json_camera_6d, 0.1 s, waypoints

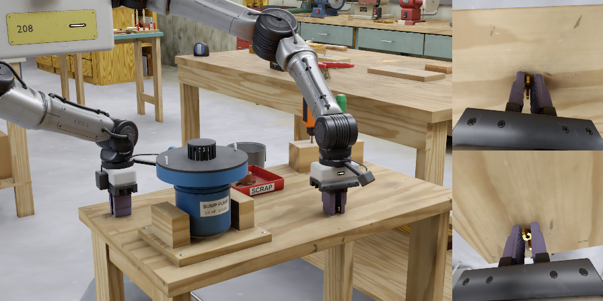R -235 131 1433, 2 96 27, 46 23 -86, 14. L 239 126 1426, 2 96 27, -94 11 -33, 14. Base. Camera 526, -2 -96 -27
{"right": {"position": [-0.235, 0.131, 1.433], "rotation": [0.888, -0.140, 0.437, 0.459, 0.231, -0.858], "gripper": 0.014}, "left": {"position": [0.239, 0.126, 1.426], "rotation": [0.344, 0.247, -0.906, -0.939, 0.112, -0.326], "gripper": 0.014}, "base": [0.000, 0.000, 0.000]}

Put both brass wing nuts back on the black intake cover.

{"right": {"position": [-0.234, 0.118, 1.427], "rotation": [0.893, -0.138, 0.429, 0.450, 0.232, -0.862], "gripper": 0.000}, "left": {"position": [0.237, 0.112, 1.421], "rotation": [0.344, 0.247, -0.906, -0.939, 0.112, -0.326], "gripper": 0.000}, "base": [0.000, 0.000, 0.000]}
